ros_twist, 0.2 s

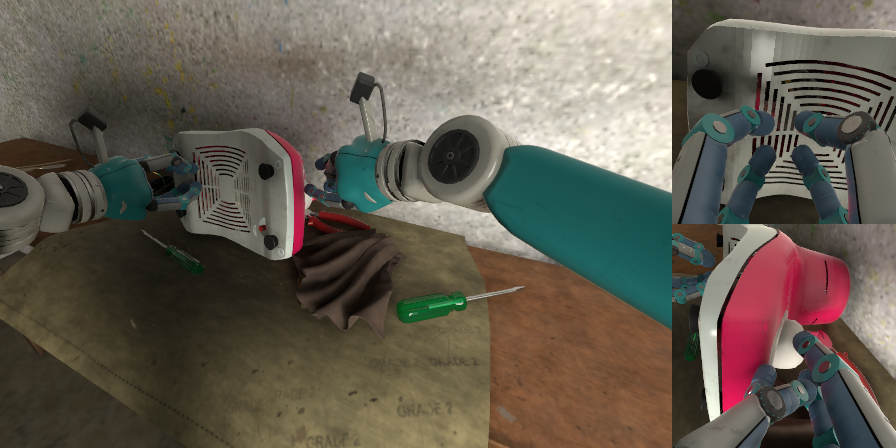R 510 234 152, 35 87 -34, 57 -49 -66, 0, tips 0 20 112, 18 0 130, 0 25 131, -18 0 130. L 475 448 122, 97 -9 -21, 13 -53 84, 23, tips 0 19 124, 18 0 123, 0 -17 124, -17 0 124. Head 26 31. Camera 157 39 326, 77 37 -52, 44 -90 0

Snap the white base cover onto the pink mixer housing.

right_twist: {linear: {x: 0.000, y: 0.000, z: 0.000}, angular: {x: 0.00, y: 0.00, z: 0.00}}
right_gripper: {position: 0.000}
right_thumb: {thumb_x: 0.000, thumb_y: 0.000, thumb_z: 0.000}
right_index: {index_x: 0.000, index_y: 0.000, index_z: 0.000}
right_middle: {middle_x: 0.000, middle_y: 0.000, middle_z: 0.000}
right_ring: {ring_x: 0.007, ring_y: 0.000, ring_z: 0.000}
left_twist: {linear: {x: 0.014, y: -0.103, z: -0.060}, angular: {x: 0.00, y: 0.00, z: 0.00}}
left_gripper: {position: 0.013}
left_thumb: {thumb_x: 0.000, thumb_y: -0.022, thumb_z: -0.001}
left_index: {index_x: -0.013, index_y: 0.000, index_z: 0.001}
left_middle: {middle_x: 0.000, middle_y: 0.016, middle_z: 0.001}
left_ring: {ring_x: 0.017, ring_y: 0.000, ring_z: 0.001}
head: {pan: 0.00, tilt: 0.00}
